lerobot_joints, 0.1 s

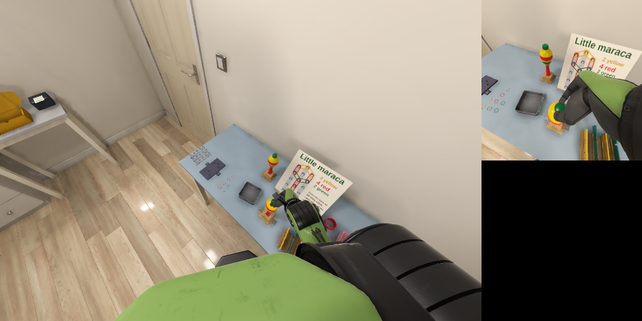R joints -29 16 135 -74 73, 332 -206 216, 21 41 -89, 61 -76 -21, 10, tips 15 29 124, 15 65 125, 7 45 63, -10 43 56. Torso joints 898. Base. Head -12 55. Camera 121 -15 863, 56 -12 -82, -21 -98 0
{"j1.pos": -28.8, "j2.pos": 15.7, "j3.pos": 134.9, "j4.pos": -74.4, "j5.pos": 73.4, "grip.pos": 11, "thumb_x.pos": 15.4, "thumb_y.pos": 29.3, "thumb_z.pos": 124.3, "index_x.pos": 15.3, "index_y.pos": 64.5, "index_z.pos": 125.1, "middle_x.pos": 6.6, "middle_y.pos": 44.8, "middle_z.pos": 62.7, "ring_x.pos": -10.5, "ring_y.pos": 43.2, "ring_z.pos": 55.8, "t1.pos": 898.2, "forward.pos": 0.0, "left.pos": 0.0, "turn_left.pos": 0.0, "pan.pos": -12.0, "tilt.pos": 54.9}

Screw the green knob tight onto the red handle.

{"j1.pos": -24.4, "j2.pos": 14.0, "j3.pos": 134.5, "j4.pos": -81.9, "j5.pos": 61.9, "grip.pos": 12, "thumb_x.pos": 15.3, "thumb_y.pos": 27.8, "thumb_z.pos": 124.3, "index_x.pos": 15.2, "index_y.pos": 66.0, "index_z.pos": 125.1, "middle_x.pos": 6.6, "middle_y.pos": 44.8, "middle_z.pos": 62.6, "ring_x.pos": -10.7, "ring_y.pos": 42.5, "ring_z.pos": 55.6, "t1.pos": 898.1, "forward.pos": 0.0, "left.pos": 0.0, "turn_left.pos": 0.0, "pan.pos": -12.1, "tilt.pos": 54.9}
